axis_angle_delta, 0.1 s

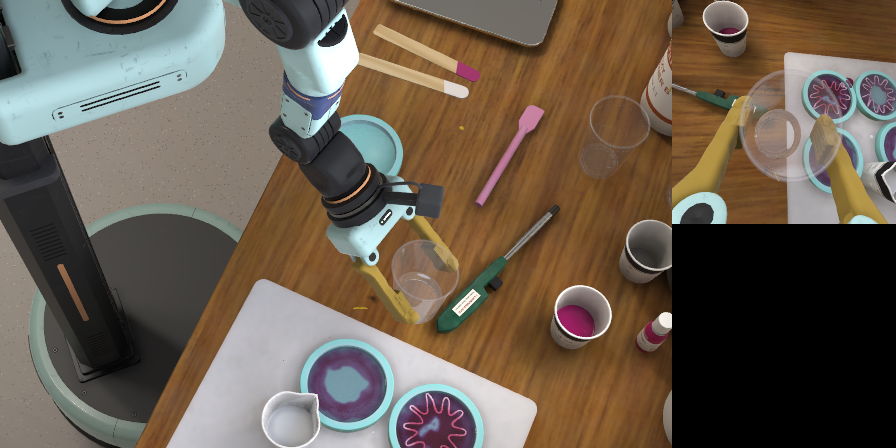R 257 -327 120, 36 -61 -71, -86 -51 0, 57. Camera -29 -670 1189, 19 37 -91, 92 -38 4

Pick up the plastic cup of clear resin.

position: 0.0 0.0 2.0; rotation: -0.06 0.60 -0.80 0.1; gripper: 5.6
